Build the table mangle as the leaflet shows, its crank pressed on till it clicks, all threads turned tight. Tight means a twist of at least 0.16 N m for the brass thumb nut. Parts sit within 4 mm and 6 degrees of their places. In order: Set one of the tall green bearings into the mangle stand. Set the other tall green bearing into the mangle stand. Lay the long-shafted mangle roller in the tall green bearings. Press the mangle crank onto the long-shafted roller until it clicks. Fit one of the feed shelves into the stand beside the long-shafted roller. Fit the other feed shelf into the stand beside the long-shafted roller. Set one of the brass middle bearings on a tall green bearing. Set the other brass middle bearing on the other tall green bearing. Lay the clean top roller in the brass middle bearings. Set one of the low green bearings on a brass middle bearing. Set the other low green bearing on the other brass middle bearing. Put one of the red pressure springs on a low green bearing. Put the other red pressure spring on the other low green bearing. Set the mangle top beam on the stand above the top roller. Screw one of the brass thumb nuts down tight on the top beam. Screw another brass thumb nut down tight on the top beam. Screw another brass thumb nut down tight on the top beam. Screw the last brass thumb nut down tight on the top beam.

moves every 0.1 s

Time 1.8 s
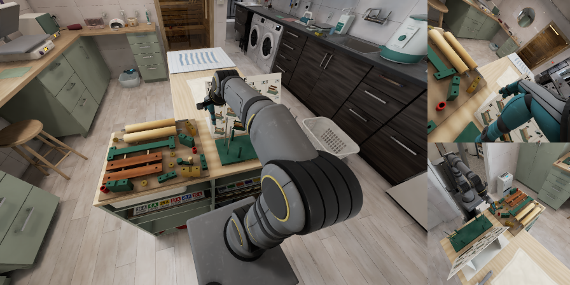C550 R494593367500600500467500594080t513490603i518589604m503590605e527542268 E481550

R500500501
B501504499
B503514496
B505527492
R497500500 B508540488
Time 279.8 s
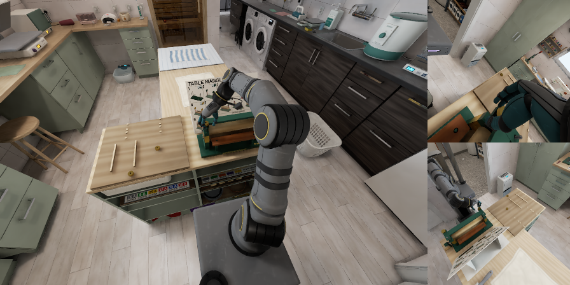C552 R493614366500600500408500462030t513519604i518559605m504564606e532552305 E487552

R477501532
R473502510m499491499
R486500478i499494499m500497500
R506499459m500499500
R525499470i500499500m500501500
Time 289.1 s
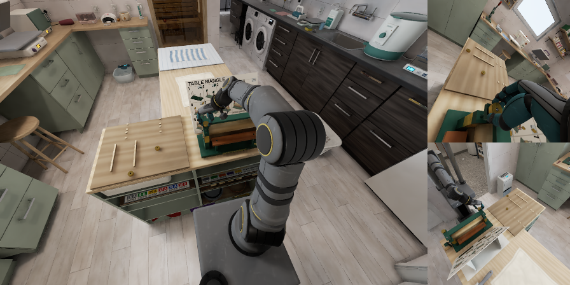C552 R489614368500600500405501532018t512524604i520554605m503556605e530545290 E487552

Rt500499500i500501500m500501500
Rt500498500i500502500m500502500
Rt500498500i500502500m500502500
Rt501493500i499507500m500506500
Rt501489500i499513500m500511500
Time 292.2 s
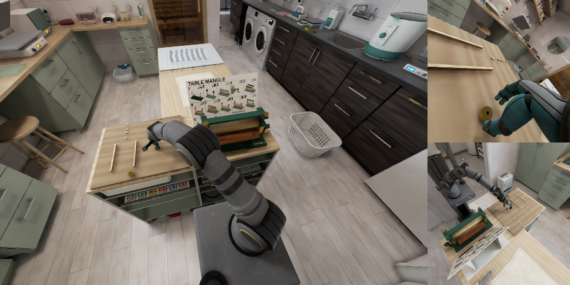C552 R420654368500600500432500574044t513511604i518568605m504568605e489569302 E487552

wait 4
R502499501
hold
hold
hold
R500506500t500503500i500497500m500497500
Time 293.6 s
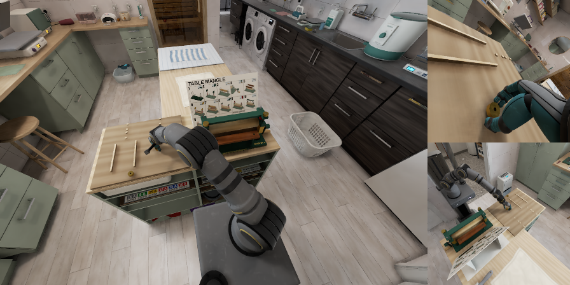C552 R420660368500600500432500573030t513517604i518560605m504560605e488572304 E487552

Rt500503500i500495500m500495500
Rt500504500i500495500m500495500
Ri500495500m500495500
Rt500504500i500494500m500495500
Rt500499500i500499500m500495500
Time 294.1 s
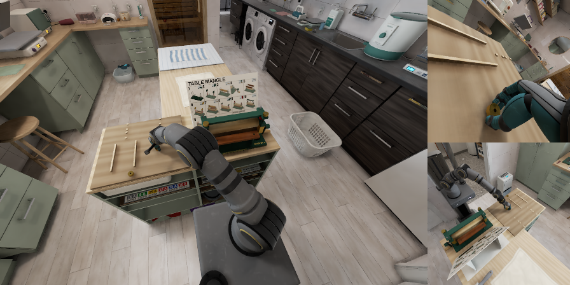C552 R420660368500600500432500573022t513520605i518554606m504554606e488572304 E487552

Rt500503499i500497499m500499499
Rt501509498i499495498m500499499
Rt501515496i499492497m500498498
Rt501515496m500497498
R501497501t501514497i500491498m500495499
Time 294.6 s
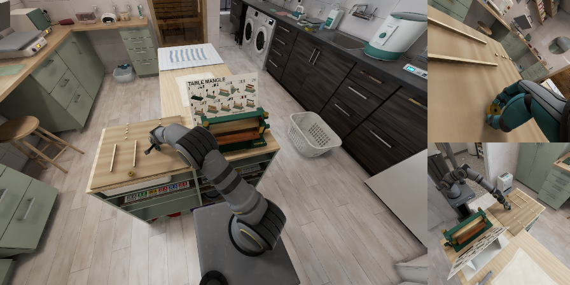C552 R420660368500600500432500573019t513522604i518554605m504554605e488572304 E487552

R501484501m500495498
R504469501
R515456503500497500500i499491497
R530451507499493500500
R545453511499490500500
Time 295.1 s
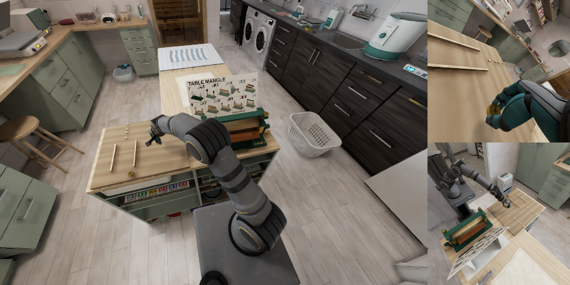C552 R427644370500600500428500569019t513521604i518553605m503553605e495564303 E487552

R553457512500488500500
R556461512500488500500
R557462513500487500500
R558463513499487500500
R558462513500487500500
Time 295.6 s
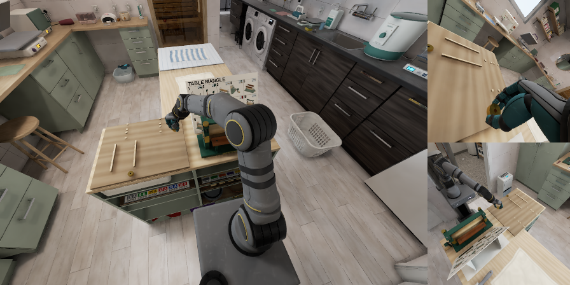C552 R452627375500600501416500554019t513521604i518553605m503553605e517554304 E487552

R558463513500487500500
R557462513500487500500
R557463514499487500500e520496496
R556464513499487500500
R550472511499489500500
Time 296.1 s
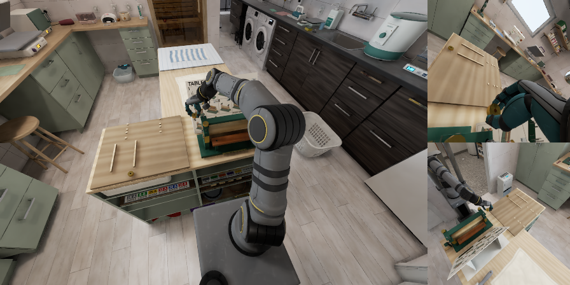C552 R477610381500600501407500536019t513521604i518553605m503553605e529550302 E487552

R540481509500491500500
R525492506500494500500
R511500503
hold
hold
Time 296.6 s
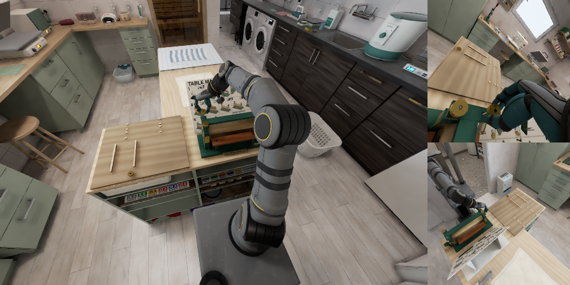C552 R485608383500600501404499530019t513521604i518553605m503553605e532551303 E487552

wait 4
R500500500
hold
hold
Rt500514496m500496499
hold
hold
R500501501498500500500
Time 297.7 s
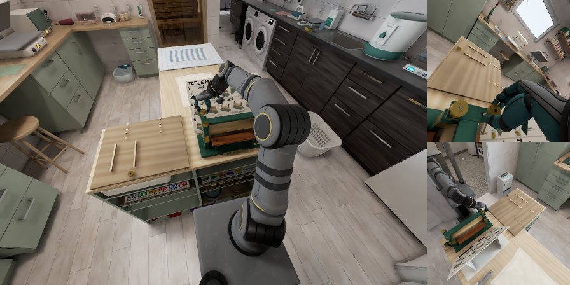C552 R485608383500600501405500530019t512522604i518553605m503554605e532551303 E487552

R500502501496500501500
R499504501495500501500
R499505500
R500505500498499500500
R500505500
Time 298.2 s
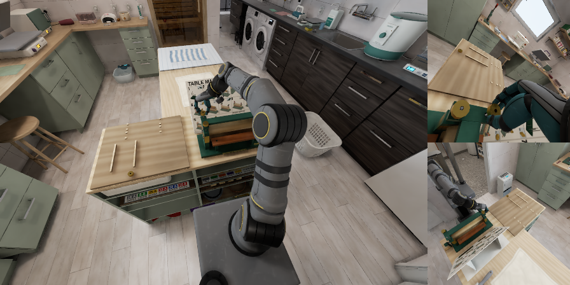C552 R485610383499600495404501529019t512522604i518553605m503554605e532553305 E487552

R501505500
R500505500
R501505500
R500505500
R500504500t502513496
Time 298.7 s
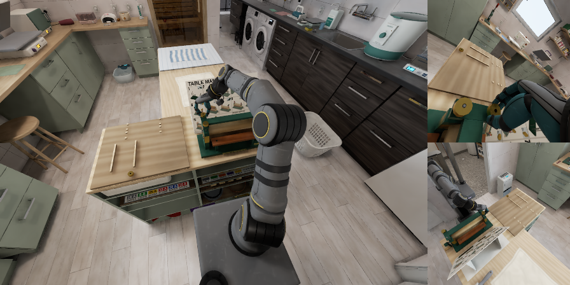C552 R485612382499600495404501529019t512522604i518553605m503554605e533553306 E487552

R500502500
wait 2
R500500501t501507499i500496499m500498499
R500500502t500500501i500500501m500500501
Rt500499500i500501500m500501500
R500500502t500499500i500502500m500502500
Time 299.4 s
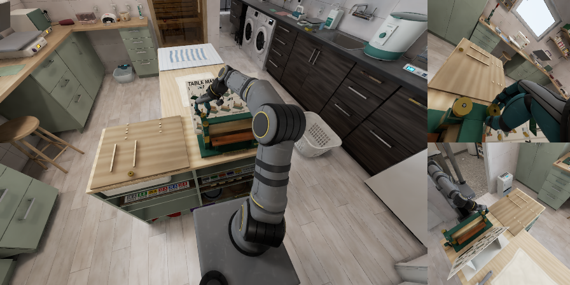C552 R485613383499600495404501529022t512519605i518554606m503554606e533554306 E487552

R500501504t500499499i500502499m500503499
R500501507t500498500i500503500m500504500
R498501515503501500500t499498499i500503500
R496501517505501499500
R491501495
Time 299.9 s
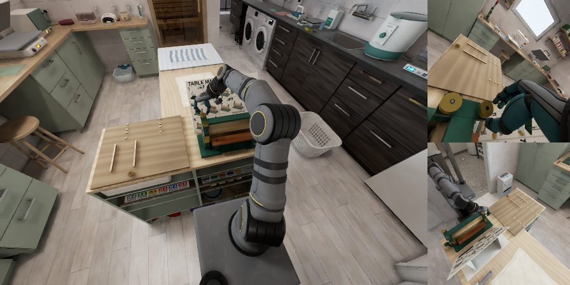C552 R484613388500600499404500530029t512516604i518557605m503558605e532556309 E487552

R490501469t500501500i500502500m500502500
R503499462501500500500t501503501
R518499475t507507501
R527500509t504506500
R522500536t501502500
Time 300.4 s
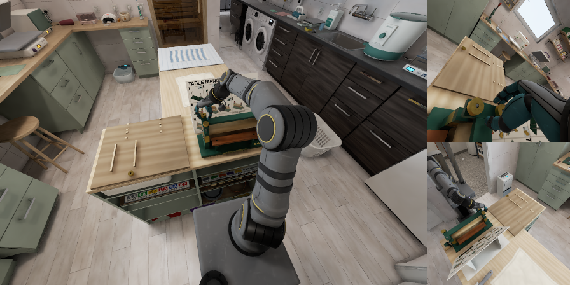C552 R487613379500600500404500529030t513518604i518559605m504564606e533550301 E487552

R504501541
R486502526m500493498
R475500491m500498499
R478499465
R501499462
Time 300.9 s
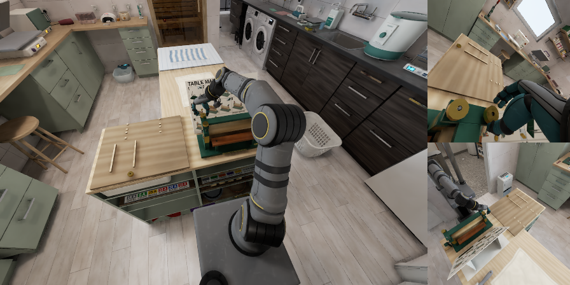C552 R482614381500600500404500530034t506513604i518560606m503559605e532553305 E487552

R518500474t508505500m500501501
R527500509t505505500
R521500535t501502500
R503501541500501500500
R486502527m500493498
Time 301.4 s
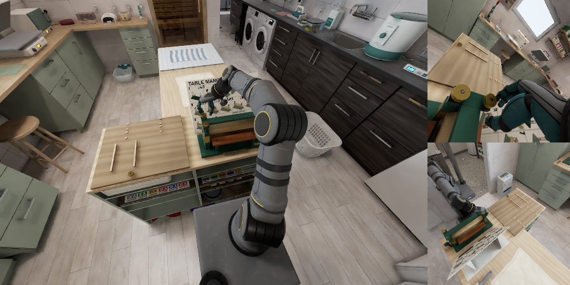C552 R488614387500600500404500530029t513519605i518561606m503561606e534554306 E487552

R475500492i499495499m500498499
R479499465i499499500
R501499461
R517500474t508505500
R526500509
